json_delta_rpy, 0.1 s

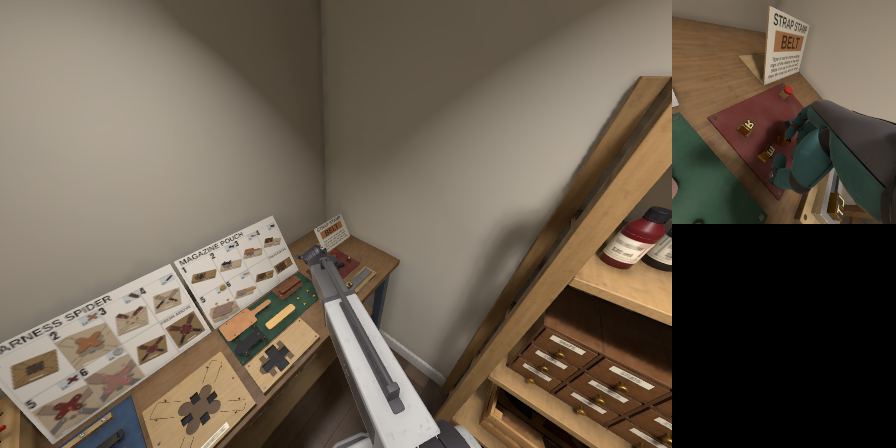R 758 -35 852, 1 0 -100, 72 -69 0, 11, tips 17 26 105, 17 69 106, 6 36 87, -8 32 79, -18 32 70. Base. Camera 38 144 1628, 79 -25 -56, -30 -95 0

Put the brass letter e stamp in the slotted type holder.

{"arm": {"position": {"x": -0.6, "y": 0.6, "z": -9.8}, "rotation": {"roll": 0.1, "pitch": 0.4, "yaw": 0.5}, "grip": 0.11}}
